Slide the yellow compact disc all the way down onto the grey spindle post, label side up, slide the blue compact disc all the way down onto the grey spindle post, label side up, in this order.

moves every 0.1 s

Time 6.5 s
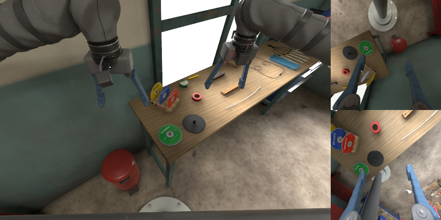C550 R562589362500600500600500504124e626542310 L471579328500600500400500496124e391534311

L500500500500500500460
L501503503499497497460
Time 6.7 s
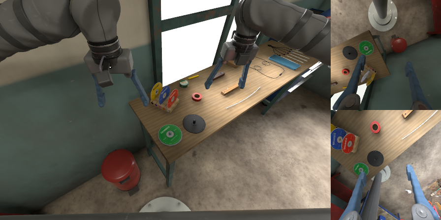C550 R562589362500600500600500504124e626542310 L471579328500600500400500496123e391534311

L501508507498492493460
L503516514496485487460
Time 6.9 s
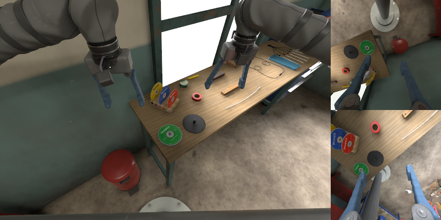C550 R562589362500600500600500504124e626542310 L471580329504600499400504492084e390535311

L504524520494479480460
L505530526493473475460
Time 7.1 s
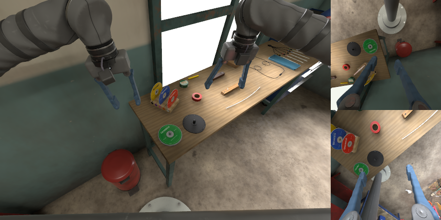C550 R562589362500600500600500504124e626542310 L472584332515599497403514480042e387542309

L505534530492469471481
L505536532492467470500
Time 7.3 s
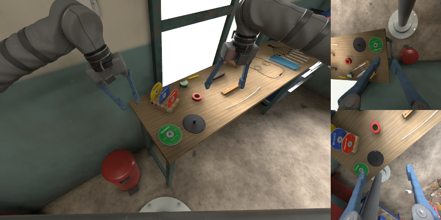C550 R562589362500600500600500504124e626542310 L472588335527596496408524468036e383552306

L505536534492466469500
L505536534492466469500
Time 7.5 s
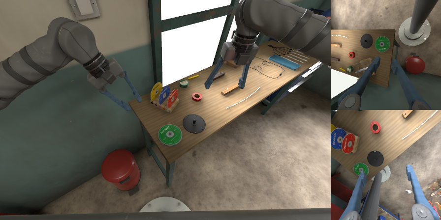C550 R562589362500600500600500504124e626542310 L474595342546589499425539447036e379563300

L505536535492466469500e483565455
L505536535492465469500
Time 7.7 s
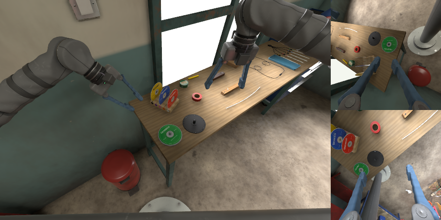C550 R562589362500600500600500504124e626542310 L474600347560580505443547433036e376573294

L504535535492465468500
L504535536492465468500
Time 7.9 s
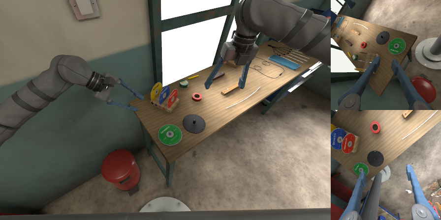C550 R562589362500600500600500504124e626542310 L475606353571569514465552422036e375582287

L503535536492465468500
L503535536492466468500
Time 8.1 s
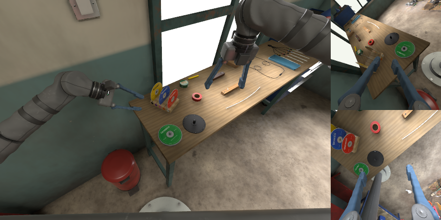C550 R562589362500600500600500504124e626542310 L476610357577560522483552416036e375591280

L503535536492465468500
L502534537492465468500
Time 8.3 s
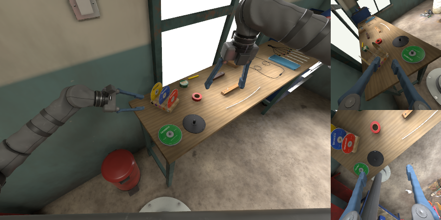C550 R562589362500600500600500504124e626542310 L476617364581545537513548413036e377600273

L502534537492465469500e538563457
L502534537492465469500
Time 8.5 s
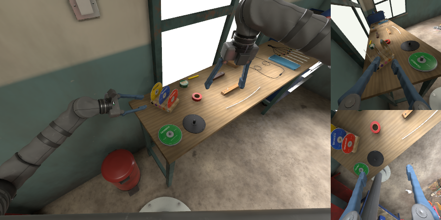C550 R562589362500600500600500504124e626542310 L476622370580533550537540416036e382609267

L502533537492465469500
L503530536492465469500
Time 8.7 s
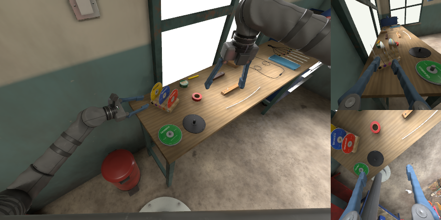C550 R562589362500600500600500504124e626542310 L477627376574523563557528423036e390619261

L505527535492466470500
L507521530494471474500
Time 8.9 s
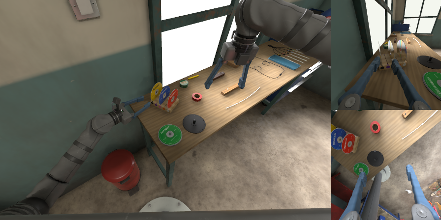C550 R562589362500600500600500503124e626542310 L477631381565515575573514434036e401627256

L507514525495477480500
L506508517497484487500
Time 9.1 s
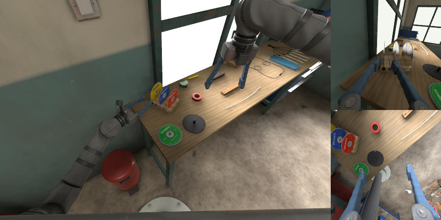C550 R562589362500600500600500503124e626542310 L478634385557510582582504443036e412633253

L504503510
hold
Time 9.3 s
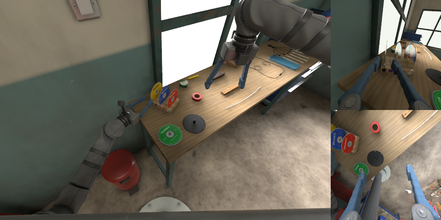C550 R562589362500600500600500503124e626542310 L479634387553509584585501447036e419636252

hold
hold
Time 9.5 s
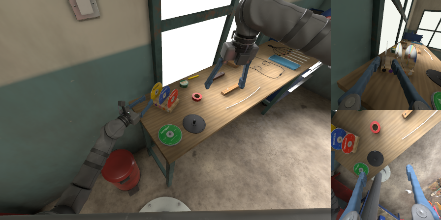C550 R562589362500600500600500503124e626542310 L479634387553509585585500447036e421636252

hold
hold
hold
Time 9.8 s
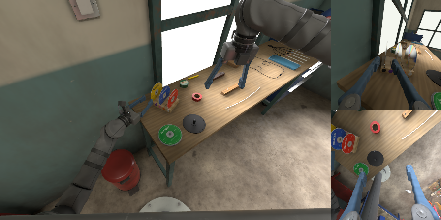C550 R562589362500600500600500504124e626542310 L479634387552509585585500447036e421636252

L505501507
L510502515
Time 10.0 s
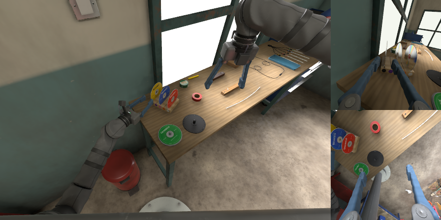C550 R562589362500600500600500503124e626542311 L479634388552509585585500447036e421636252

L516503523
L518504527
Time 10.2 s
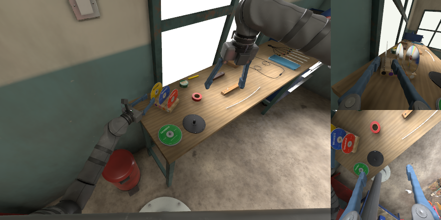C550 R562589362500600500600500503124e626542310 L482635392552509585585500447036e423636255

L518504527
L515503523
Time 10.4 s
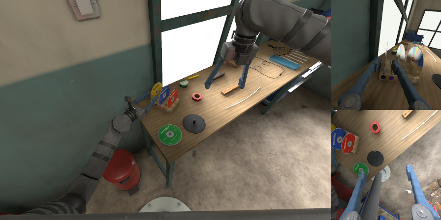C550 R562589362500600500600500503124e626542310 L485635396552509585585500447036e425635260

L510502516
hold
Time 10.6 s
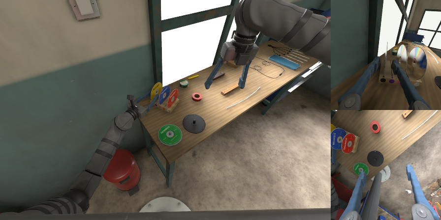C550 R562589362500600500600500504124e626542310 L486636398553509585585500447036e427635263

hold
L500501501500500500464
